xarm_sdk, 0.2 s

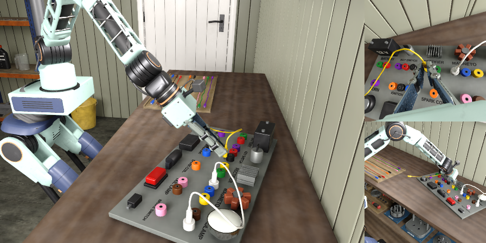R 651 -371 81, 68 1 -73, -1 -100 -1, 10. Base. Camera 614 -1035 446, -8 91 -40, 100 9 0
arm.set_servo_cartesian([650.6, -371.4, 81.1, -178.9, -43.1, -1.1])
arm.set_gripper_position(64)
base.move(0.0, 0.0, 0.0)

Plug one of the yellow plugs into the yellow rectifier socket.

arm.set_servo_cartesian([651.2, -372.9, 70.6, -178.0, -43.6, -1.8])
arm.set_gripper_position(3)
base.move(0.1, -0.1, 0.0)
